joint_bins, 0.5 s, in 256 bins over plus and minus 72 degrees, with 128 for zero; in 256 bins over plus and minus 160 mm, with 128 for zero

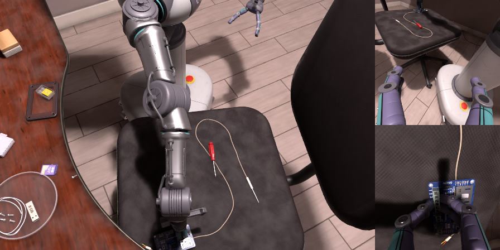R joints 81 49 -36 29 51 -59 -19, 251 -578 506, 5 -8 -100, 59 -80 9, 4, tips 0 -9 96, 8 7 96, -8 7 96. L joints 120 40 23 114 17 -41 -41, 255 82 621, -24 -83 -50, -97 24 5, 83, tips 0 50 96, 8 -49 97, -8 -49 97. Torso joints 21. Camera 337 -774 1344, -17 51 -85, 95 31 0

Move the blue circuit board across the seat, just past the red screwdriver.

151 122 119 152 123 134 118 0 128 128 128 128 128 128 128 128 128 128 128 128 128 128 128 128 255 128 128 128 128 128 128 128 128 128 128
